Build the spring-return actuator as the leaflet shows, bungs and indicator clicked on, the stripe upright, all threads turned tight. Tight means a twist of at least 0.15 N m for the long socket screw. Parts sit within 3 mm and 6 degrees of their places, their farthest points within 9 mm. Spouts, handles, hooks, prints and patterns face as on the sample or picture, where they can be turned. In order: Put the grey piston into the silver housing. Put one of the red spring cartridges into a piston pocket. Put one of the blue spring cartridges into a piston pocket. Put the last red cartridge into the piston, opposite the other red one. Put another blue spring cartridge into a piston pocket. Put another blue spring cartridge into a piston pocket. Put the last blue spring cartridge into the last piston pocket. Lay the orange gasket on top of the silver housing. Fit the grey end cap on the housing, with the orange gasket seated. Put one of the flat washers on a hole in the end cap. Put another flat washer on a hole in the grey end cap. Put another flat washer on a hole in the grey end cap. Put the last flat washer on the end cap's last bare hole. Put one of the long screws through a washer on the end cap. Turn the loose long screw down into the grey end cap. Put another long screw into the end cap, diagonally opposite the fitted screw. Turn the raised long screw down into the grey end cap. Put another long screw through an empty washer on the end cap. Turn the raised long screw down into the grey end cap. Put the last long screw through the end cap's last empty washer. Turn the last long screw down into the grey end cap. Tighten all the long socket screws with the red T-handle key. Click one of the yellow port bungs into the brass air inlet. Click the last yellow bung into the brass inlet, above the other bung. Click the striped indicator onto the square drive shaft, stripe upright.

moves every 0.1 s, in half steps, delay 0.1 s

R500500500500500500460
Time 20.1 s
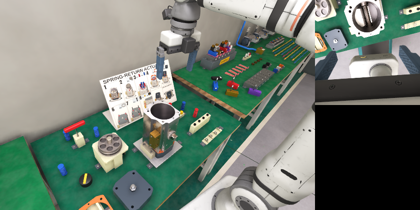C541 R518572375500600500585500553110e579525305

R494506499500500500460
R486514496500500500460
R468530494500498500460
R453548493500496500460
R437564489500494500461
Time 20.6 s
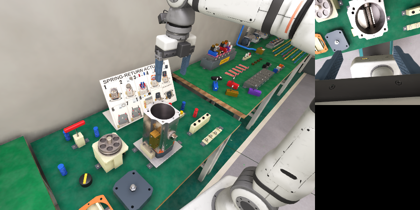C541 R514576374500600500584500554085e578525306

R429572488500494500500
R425574486500494500500
R423576487500494500500
R423578487500494502500
R425578488500494502500
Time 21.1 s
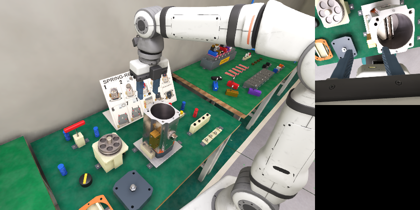C541 R495595371501600500581499558050e569526313

R425576486500492500500
R423576485500492500500
R423576487500492502500
R427576488500494502500
R429578488500494502500
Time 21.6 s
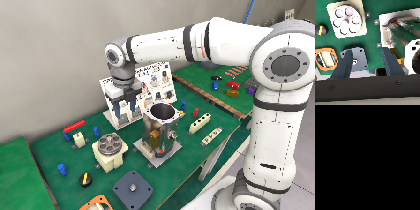C541 R476615368500600500578500563050e554530321

R431580488500494500500
R439576489500494500500
R453568491
R468554494500498502500
R482538498500498502500
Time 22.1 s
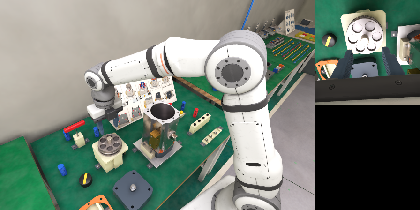C541 R461634365501600500575499566050e537537326

R492520499
hold
R500500500
hold
hold
R502506500
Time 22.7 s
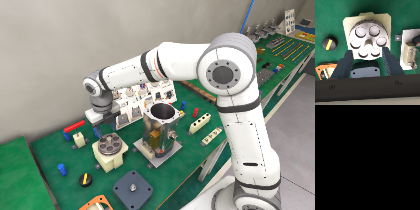C541 R459638365500600500574500567050e534539327

R502516498
R500532498
R500546498
R502552500
R502548500
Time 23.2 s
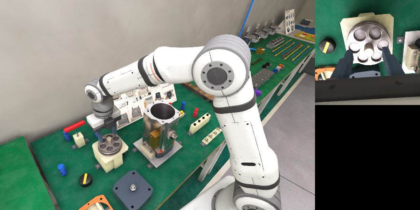C541 R459645365500600500574500567050e532540328

R500538500
R500528500
R500516500
R500506500500500500460
R500506500500500500460
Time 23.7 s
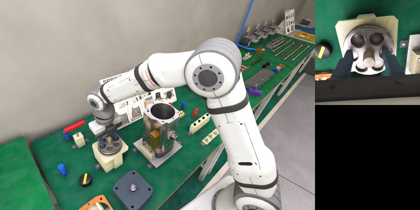C541 R459652365500600500574500567050e529542330

R500506500500500498460
R502506500498500498460
hold
R500506500500500500500
hold
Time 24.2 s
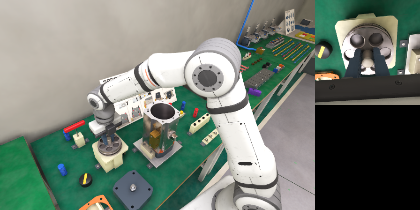C541 R459652365500600500574500567019e529543330

R500498500
R500484500
R500460500
R498432500
R500416500
R500412500
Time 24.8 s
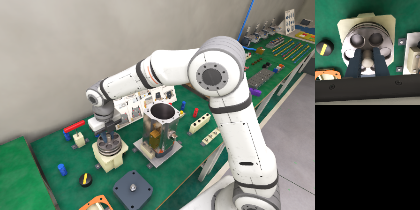C541 R459646365500600500574500567019e531541329

R500412500
R500414500
R502412500
R506400501
R514390502
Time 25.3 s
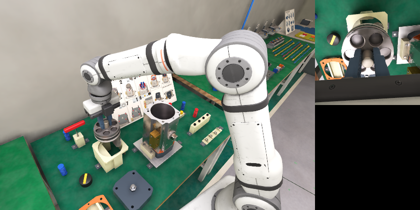C541 R459625365500600500574500567019e538536325

R524384503
R540388504
R554396506
R572408508
R583420509
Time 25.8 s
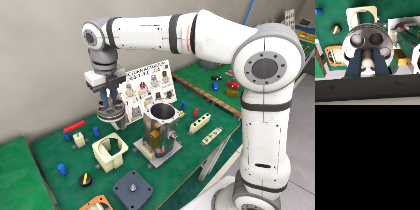C541 R467599366500600500574500567019e548531322

R597434511
R603446512
R599460511
R590474508
R566492505
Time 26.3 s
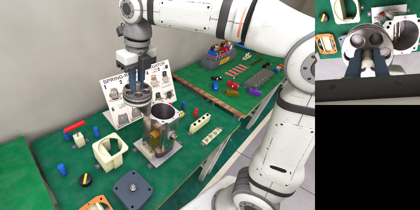C541 R490584368500600500574500567019e566526314

R540506504
R518512502
hold
hold
R500494500
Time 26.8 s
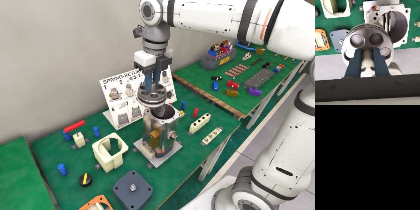C541 R500585369500600500574500567019e573526310

hold
R505494507
R516494516
R532494536500498500500
R548494554500496498500
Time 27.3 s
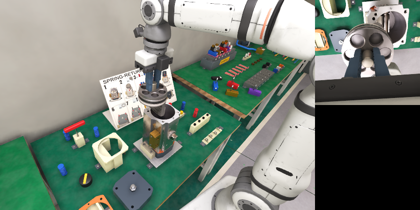C541 R501585371500600500574500567019e573526311

R554506558500496498500
R547522551500496498500
R531542532
R515556514
R504564500
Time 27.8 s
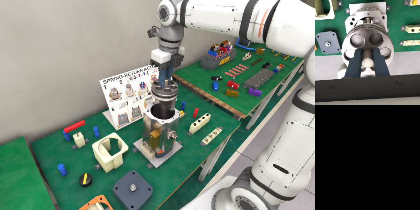C541 R512588382500600500572500569019e573526313

R500564498
R500560498
R500552498
R500540498
R500526498
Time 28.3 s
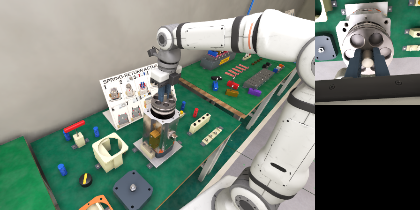C541 R513607383500600500572500569019e571526315

R502518498
R502514498
R500516500
R500522500
R500528500
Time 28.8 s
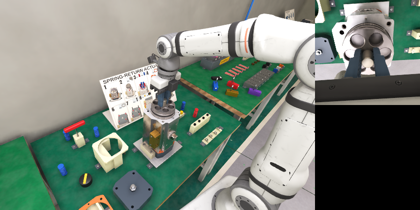C541 R513612383500600500572500569019e570526316

R500534500
R500540500
R500542500
R500542500
R500542500
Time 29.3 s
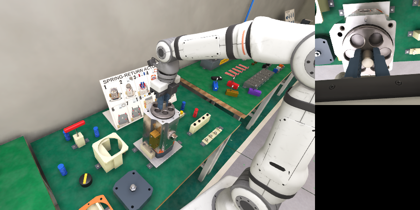C541 R513616383500600500572500569019e569526317

R500542500
R500542500
R500542500
R500540500
R500534500
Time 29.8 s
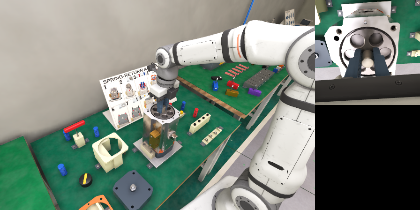C541 R513621383500600500572500569019e568527318

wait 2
R500522500
hold
R500526500
R500532500
R500536500
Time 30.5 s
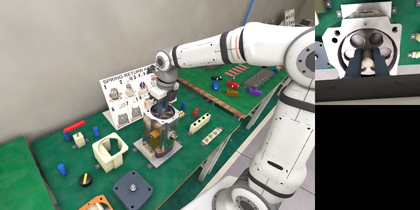C541 R513623383500600501572500569019e568527318

R500536500
R500534500
hold
hold
R500514500
R500504500500500500510
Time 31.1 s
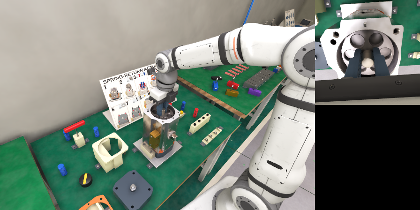C541 R513624383500600500572500569019e567527319

R500500498
hold
hold
R500498500
R500486500
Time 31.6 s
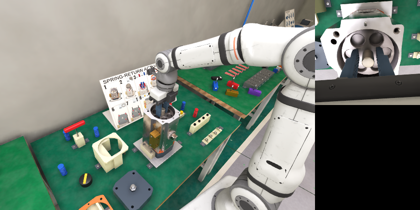C541 R513624383500600500572500569029e568527319

R500468502
R502446504
R505434513500500500508
R511444542
R518466574
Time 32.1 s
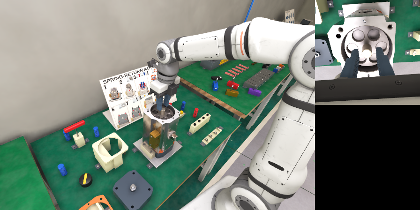C541 R513615384500600500572500569029e570526316

R523496601498502500500
R526516610
R526530610
R526536610
R526542608502502500500
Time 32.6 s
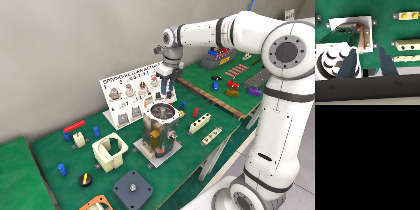C541 R519613407500600499572501569037e564530331

R524548605
R523556601
R521564597
R522576589
R519586579502502500500
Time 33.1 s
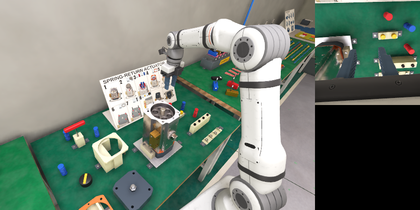C541 R525626434500600499573501568037e559539352

R515596562
R511600549
R508596533
R506586521
R501564508
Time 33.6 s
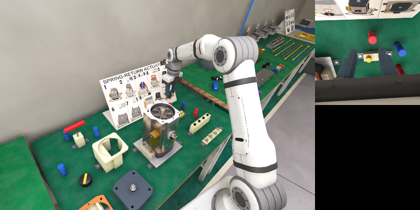C541 R529650449500600499574501568037e557552369

R500540502
R500518500500502500500
R500506498
hold
hold
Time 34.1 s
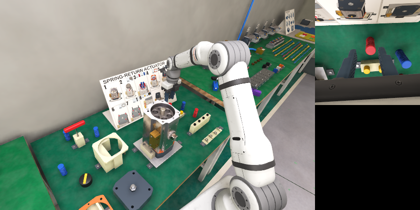C541 R529660450500600499574501567037e556556373

hold
hold
R504512498
R508524499
R508540499
R506546499
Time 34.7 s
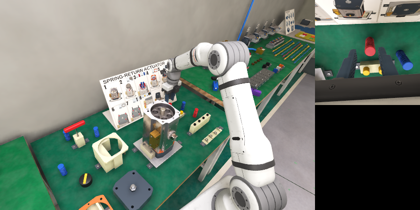C541 R530663450500600499574501567037e556556374

R504542498
R502530500
R502516500
hold
hold
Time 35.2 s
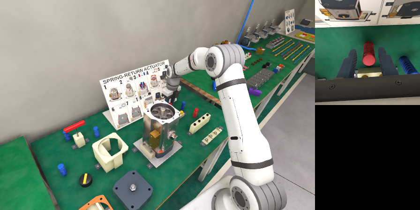C541 R531671450500600499574501567037e555560377

R500498500502500500477
hold
hold
hold
hold
hold
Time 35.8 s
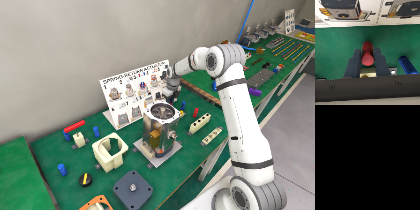C541 R531671450500600500574500567021e555559377

R500498500
R500486500
R500466500500500500490
R498436496
R497412492
R496394485
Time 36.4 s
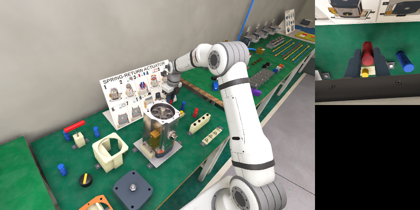C541 R531662449500600500574500567020e556557374

R493388477
R488388466
R485392456
R482398446
R481404436
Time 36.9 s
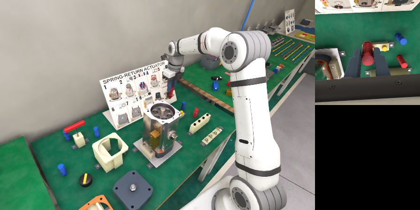C541 R528634442500600501574500567020e558545361

R476412427
R475418421
R471426414
R472432408
R470438404498500500500
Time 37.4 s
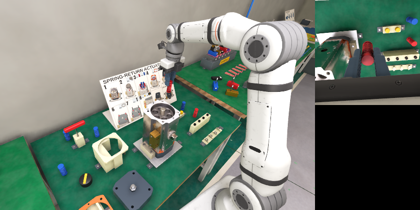C541 R521613422500600501574500567020e561534342

R469444402
R467448400
R467452398
R465456396
R465466398
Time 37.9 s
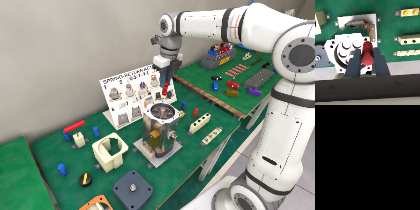C541 R513600396500600500574500567020e566528323

R470484408
R474504423
R483520452
R493524477
R499518494
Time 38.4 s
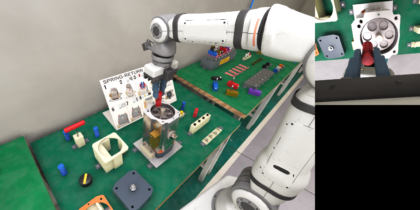C541 R507599378500600500574500567020e572526313

hold
hold
hold
R502514504
R502532504
R502550504
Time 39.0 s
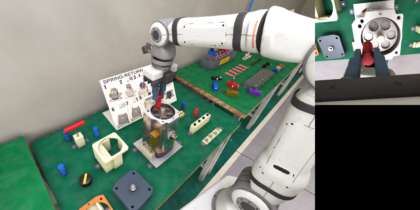C541 R507601377500600500574500567020e572526313

R500558502
R500552500
R500540500
R500528498
R500522498
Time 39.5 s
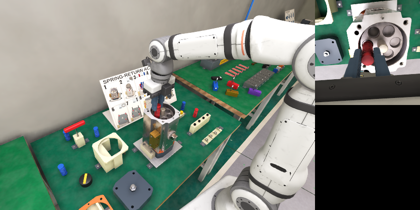C541 R507614378500600500574500567020e569526315

R500512500
hold
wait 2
R500500500500500500510
R500500500500500500507
hold
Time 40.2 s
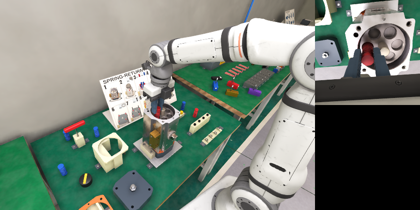C541 R507617378500600500574500567020e569526316

hold
R500496500
R500484500
R498470500
R483456504500508500500
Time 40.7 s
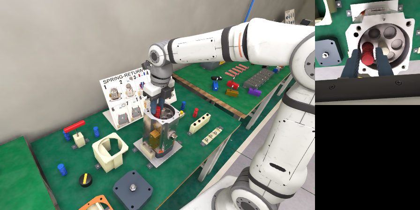C541 R507616378500600500574500567027e569526316

R463456508498518498510
R432478517496528498500
R409506522494534499500
R401528523494538499500
R407536522494538499500
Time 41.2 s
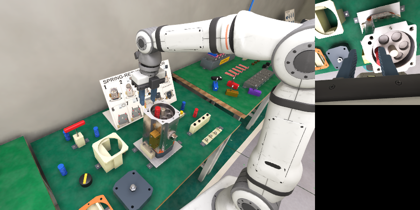C541 R495609381500600498585501553037e561528321

R413540519496538502500
R415542519496540502500
R419542519496540502500
R421544519494540499500
R424544518494538501500
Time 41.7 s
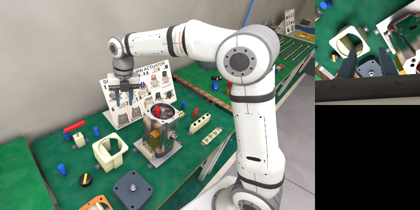C541 R472619386499600493598502521037e543537334

R424548516494538501500
R426550516496538502500
R426552516496540500500
R428558516496540500500
R430564516494540499500
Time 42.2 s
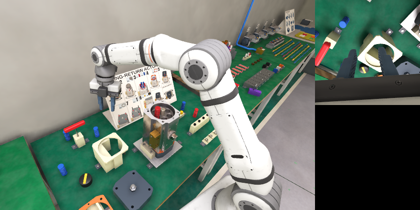C541 R453631390496599489599502487037e527549343

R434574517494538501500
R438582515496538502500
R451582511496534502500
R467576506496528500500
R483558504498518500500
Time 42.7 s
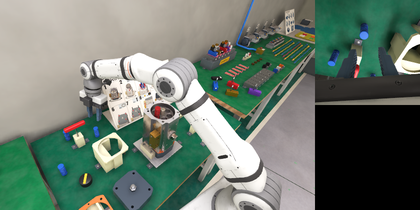C541 R437650394492599485589500454037e514565351

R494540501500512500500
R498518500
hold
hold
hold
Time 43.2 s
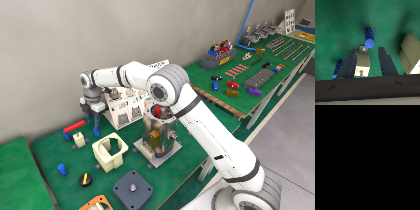C541 R434659395491599485584499446037e511570353

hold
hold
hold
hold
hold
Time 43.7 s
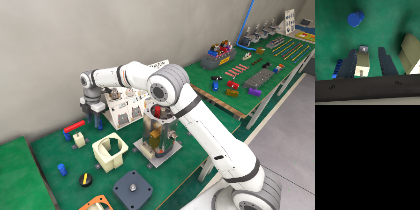C541 R434659395491599485584500446037e511570353

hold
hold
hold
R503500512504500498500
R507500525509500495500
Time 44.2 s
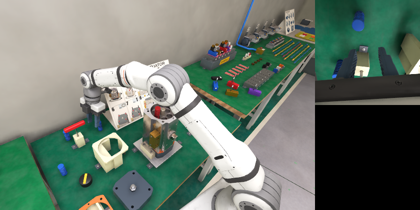C541 R434659395491599485584500446037e511570353

R510500539515500492500
R511500546519500488500
R509500541517500490500
R509500531511500493500
R506498517506500497500
